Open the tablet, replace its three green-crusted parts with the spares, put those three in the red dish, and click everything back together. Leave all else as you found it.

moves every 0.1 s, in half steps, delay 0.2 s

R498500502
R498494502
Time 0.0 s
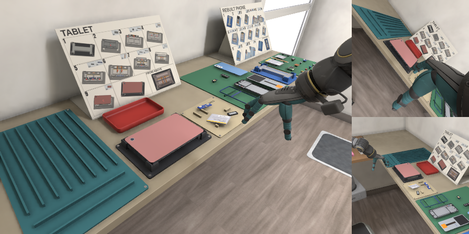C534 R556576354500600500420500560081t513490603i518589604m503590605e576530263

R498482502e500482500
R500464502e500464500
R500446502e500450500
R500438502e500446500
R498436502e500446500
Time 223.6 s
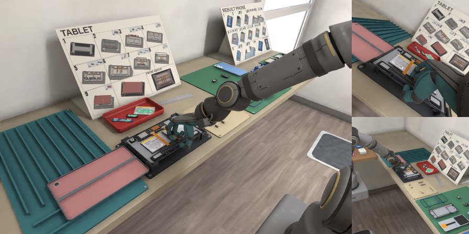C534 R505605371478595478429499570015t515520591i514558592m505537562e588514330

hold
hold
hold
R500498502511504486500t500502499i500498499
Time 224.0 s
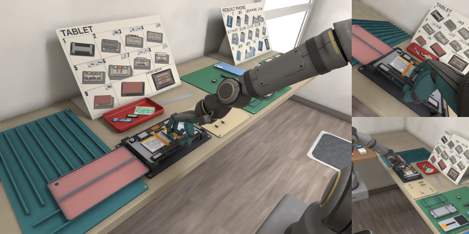C534 R505604371478595478429500570015t515520591i514558592m505537562e588514329

R502498502523508475500t500506498i501494498m500500499
R500498502528508469500t500503499i501498499m500500501
R500500500525506473500t500506498i501495498m500500498
R500500502521506477500t500498501i500502501m500500501
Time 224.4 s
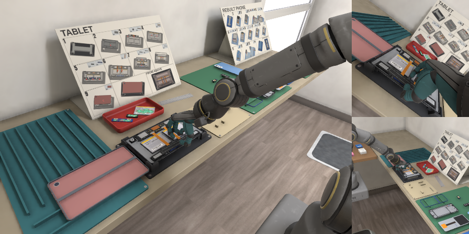C534 R506604371486598485430501572010t515523590i515555590m505537562e583511325

R500498502519506481500
R498494502515504487500i499503502
hold
hold
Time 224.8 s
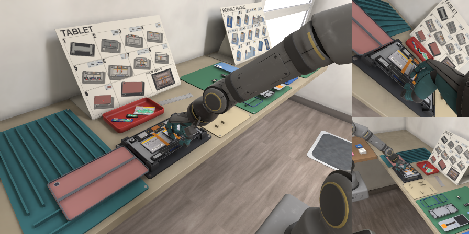C534 R506604372498600497433501574011t515523590i515556591m505536562e570507314

hold
hold
hold
R502506500
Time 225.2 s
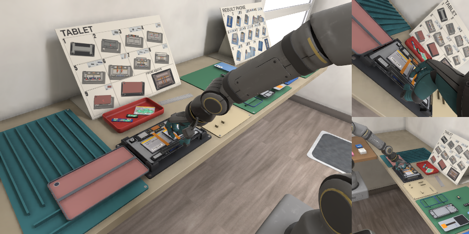C534 R506604372500600500433500575012t515522590i514557592m505536563e569507312

R502514498
R500516498500498502500
R500514500
R500508502
R500504502500500500500
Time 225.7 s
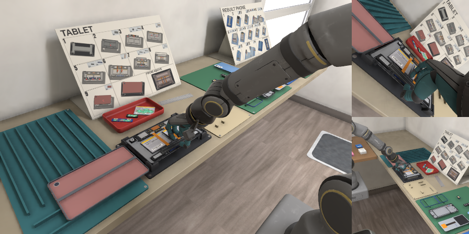C534 R506606372500600500433500574012t515522590i514557592m505536563e568507313

hold
hold
hold
hold
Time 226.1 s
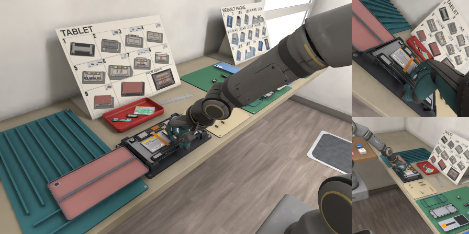C534 R506606372500600500433500574012t515522590i514557592m505536563e568507313

Rt500505500i501495500
hold
Ri501495500
Ri500500499
Rt500500499i500497498
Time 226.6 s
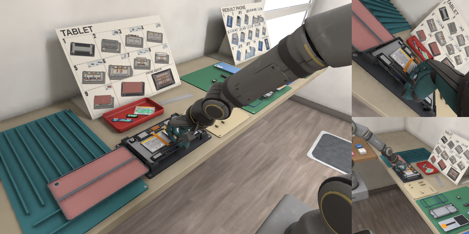C534 R506606372500600500433500574007t514526591i515553592m505536563e568507313

Rt500501498i500496498m500500498
hold
Ri501495499m500500497
Rt501502499
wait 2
Rt500503499
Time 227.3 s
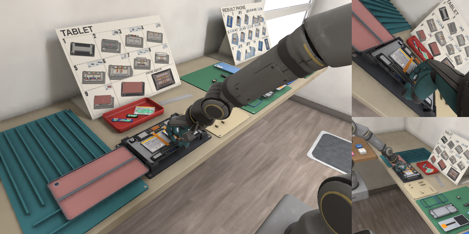C534 R506606372500600500433500574006t515525590i515552591m505536559e568507314

R502498500
hold
R502496500
R502494500
R502492500
R500488500
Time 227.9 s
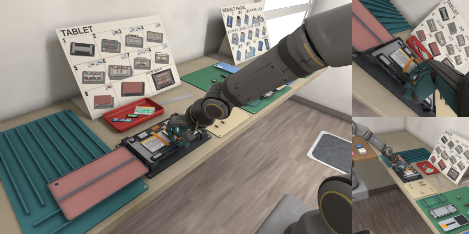C534 R506606372500600500433500574006t515526590i515552592m505536559e568507313

R500484500
R500480500
R502482500
R500482502
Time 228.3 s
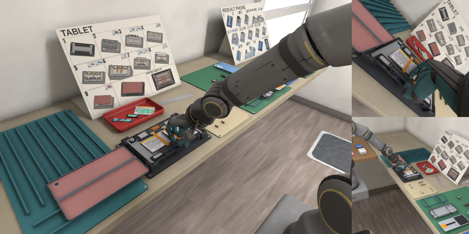C534 R506605372500600500433500574006t515526591i515552592m505536559e569507313

R500484502
hold
hold
hold
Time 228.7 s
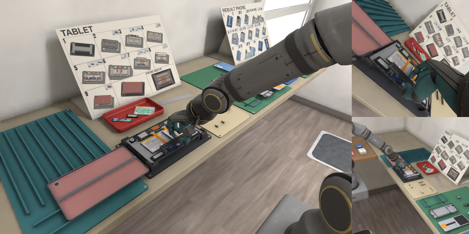C534 R506602372500600500433500574006t515525590i515551592m505536559e570507310

hold
R500510504
R500520504500498500500m500500499
R500520504
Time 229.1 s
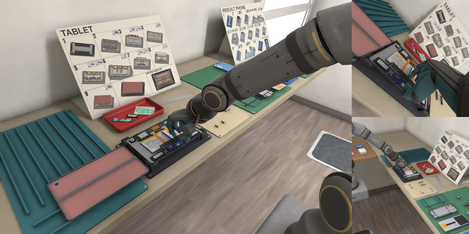C534 R506602372500600500433500574006t515525590i515551592m505536559e569507310

hold
Rm500500499
hold
hold
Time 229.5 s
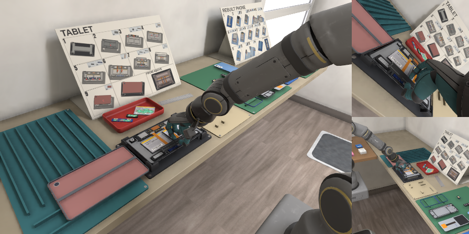C534 R506604372500600500432500573006t515525590i515551592m505536558e569507313

R500504500500498500500
R500510500
R500512500
R500510500m500500501
R500506502
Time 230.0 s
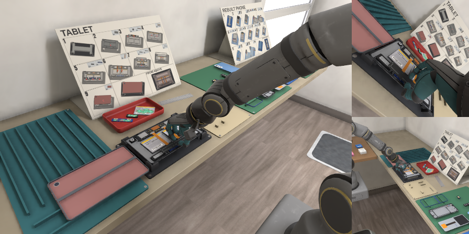C534 R506605372500600500432500573006t515525590i515551592m505536558e569507313

hold
hold
hold
R500508500
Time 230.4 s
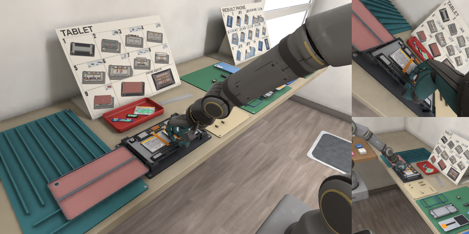C534 R506606372500600500432500573006t515525590i515551592m505536559e568507314

R502514500
R502520500
R502524500
R502524500
R502520502
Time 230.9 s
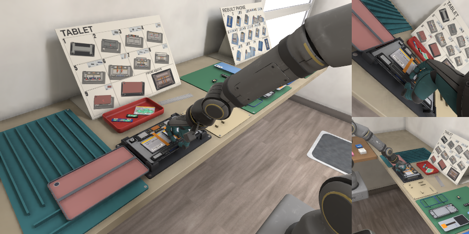C534 R506607372499600501432499573006t514525589i515552591m505536559e568508314

R502508502
R502498502
R502496502
hold
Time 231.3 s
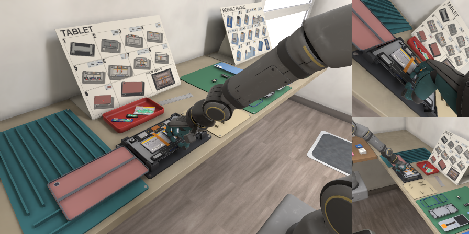C534 R506607372499600501432499573006t514526588i515552590m505536559e568508314

hold
hold
hold
Rt500502499i500497499
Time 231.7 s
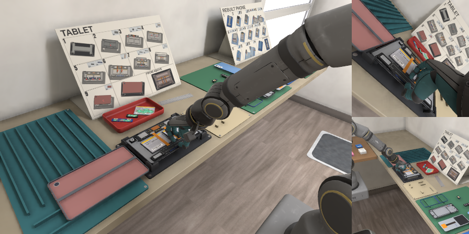C534 R506606372500600500431500573006t514526590i515552591m505536559e568508314

Rt500501500i500499500
Rt500499500i500501500
Rt500498500
Rt500497500i500502500
Rt500496500i500503500
Rt500498500
Ri500503500
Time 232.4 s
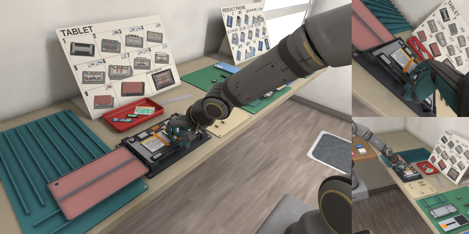C534 R506606372500600500431500573009t514524590i515553591m505536559e568507314

R500498502i499502500m500500502
R500494502m500500503
R500490502
R498486500m500500502
R498486500t500500501
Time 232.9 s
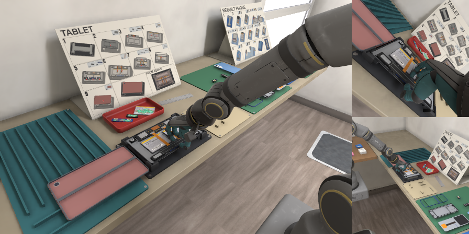C534 R506606372500600500431500573012t514522590i514556591m505536561e569507314

R500490502
R500494502
hold
hold
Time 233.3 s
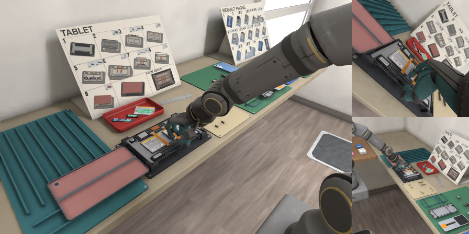C534 R506604372500600500432500573012t514522591i514556591m505536562e569507313

hold
R501490516498502502500t499494500i499506500
R500484536496504504500
R501480560494504506500
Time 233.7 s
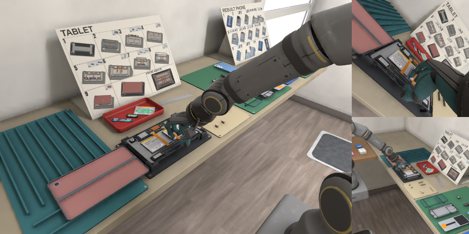C534 R506604372500600500432500573012t514522591i514557591m505536562e569507313

R500482580494506508500
R499486602492506510500
R500490616492508510500
R500494628492508510500
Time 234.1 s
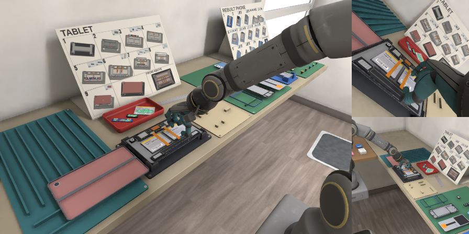C534 R506600384496600496434500575021t513516591i514562591m505536562e572509322

R500498632493508512500
R500502632493508512500
R502504632493510512500
R500508632493510512500
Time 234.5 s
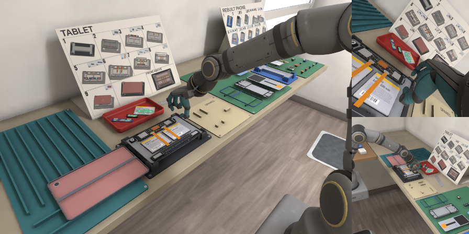C534 R505600403490599492437500577021t513516591i514562591m505536562e574515334

R500512632493510512500
R498518628493508512500
R500522622493508512500
R499530606493508512500
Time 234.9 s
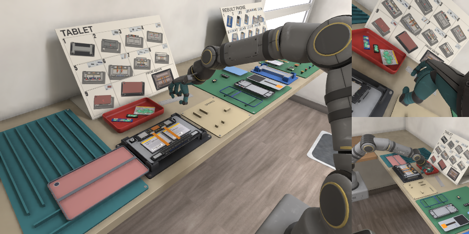C534 R505601427483598487441500581021t513516591i514562591m505536562e574531352

R500534588496508510500
R501538564496508510500
R500536540498506508500
R499526520
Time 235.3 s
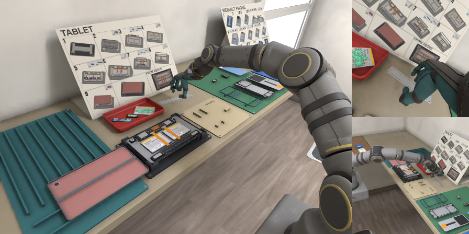C534 R505606442477596484444500583021t513516591i514562591m505536562e570545360

hold
R498504504500502502500
hold
R500500500
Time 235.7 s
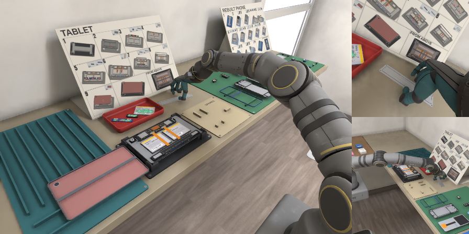C534 R505610445474595484446500584021t513516591i514562591m505536562e568553363

hold
hold
hold
R498506500
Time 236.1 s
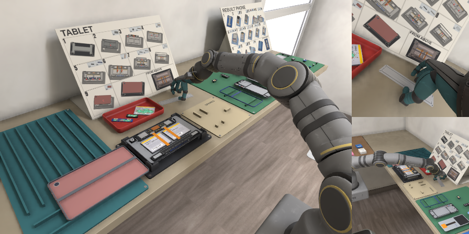C534 R505610445474595484447500584021t513516591i514562591m505536562e568553363

R498514500502500500500
R498518500
R500516500
hold
R500504500
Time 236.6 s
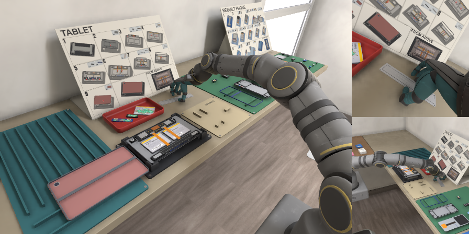C534 R505612445474595484446499584021t513516591i514562591m505536562e568554363

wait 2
Rt501505500i501495500
Ri501490500
Ri501495500
Ri500495500
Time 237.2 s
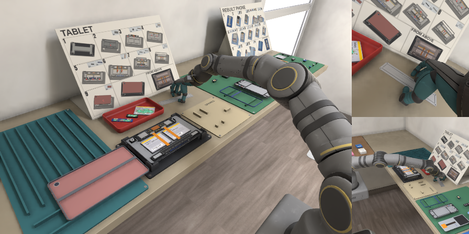C534 R505613445474595485447499585016t514519590i514558591m505536562e568554363

Rt499500500i500498500
Rt500504498i501493497m500500498
Rt500509497i502489495m500500497
Rt500511496i502488494
Rt501513496i503486494m500500497
Rm500500497
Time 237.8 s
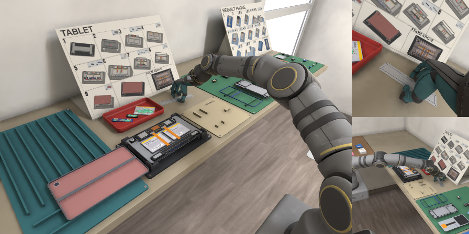C534 R505613445473595485447499585014t515520591i514556592m505536560e568554363

hold
Rt500512495i501486493m500500497
hold
hold
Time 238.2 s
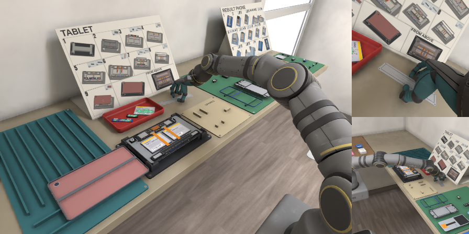C534 R505613446473595485447499585013t515520591i516555592m506536557e568554363

R500502500m500500498
R500498500
R500492500
R500488500
R500480500t500509496i502489495m500501499
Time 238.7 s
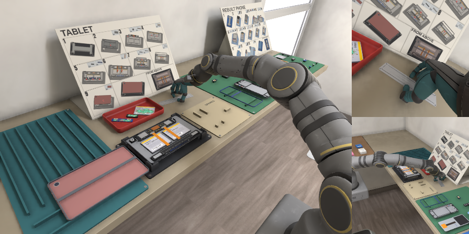C534 R505613445474595485446499584014t515520591i514556593m506537554e568554363

R500476498t500505497i502493496
R500476500m500501499
hold
R500492500
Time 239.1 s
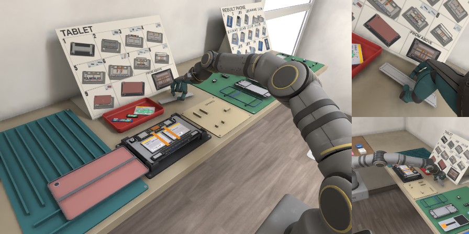C534 R505609445474595485447499584014t515520591i515556592m506537553e568552363

hold
hold
hold
R496486490500498500500
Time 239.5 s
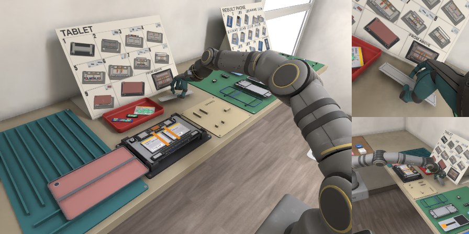C534 R505608445474595485447499584014t515520591i515556592m506538552e568552363

R493474478500496500500
R488468457500494500500
R483470437498492500500
R478474417498490500500
R475478401498490500500
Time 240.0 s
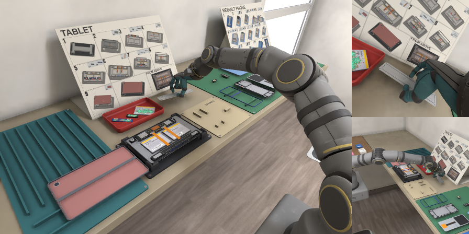C534 R504604441474595484445499583014t515520591i515556592m506538552e570545360

R469484388498490500500t499506497i500491496e526426455
R468490378498490498500t500508497i501490496e520430453
R468494376498490498500t500509496i502489495e512436451
R468498374498490498500t500510495i502488494
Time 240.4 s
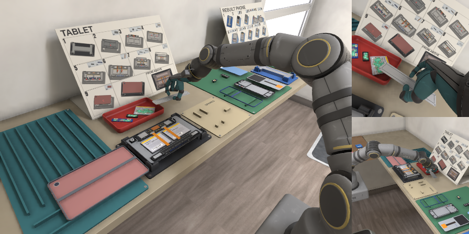C534 R500601427474595482441499581014t515520591i515556592m506538552e574535355

R468502382498490500500t500512495i502486494
R471506390498490500500i502486493
R475508405498490500500
R480510421500490500500t500512494
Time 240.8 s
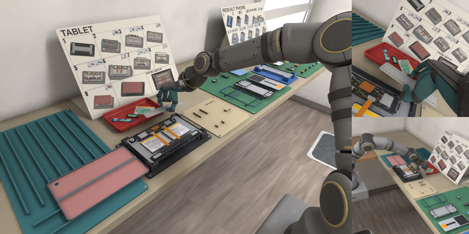C534 R494601406476595481437500577014t515520591i514556592m506538552e575525347

R483512439500492500500t499509496i502490495
R486516455498492500500t499505497i501493497
R491512472
hold
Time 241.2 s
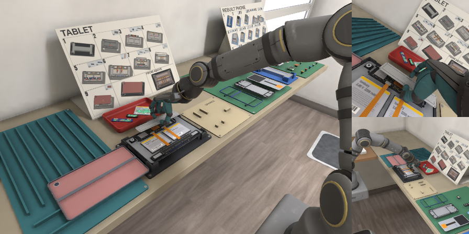C534 R490602392477595480433499574014t515520592i514556592m506538552e574520342

hold
hold
hold
R498504500500498500500
